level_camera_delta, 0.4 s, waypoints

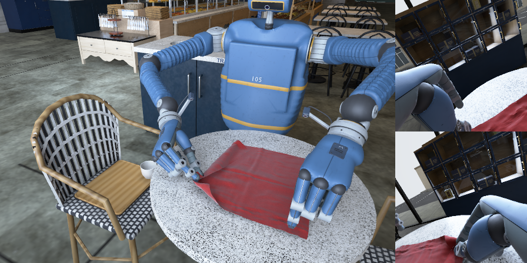R -2 555 736, 64 57 -52, -57 -10 -82, 0, tips 26 64 199, 30 88 200, 11 72 101, -19 69 90. L 257 515 520, -25 96 -14, 50 25 83, 21, tips 27 -42 198, 28 -108 200, 11 -70 120, -18 -65 106. Camera 1345, 0 48 88, 100 -1 0

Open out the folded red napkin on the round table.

R500500500500500500500t501513496i502488496m500500500r500500500 L492464668513525488499t500500500i500500500m500500500r500499500
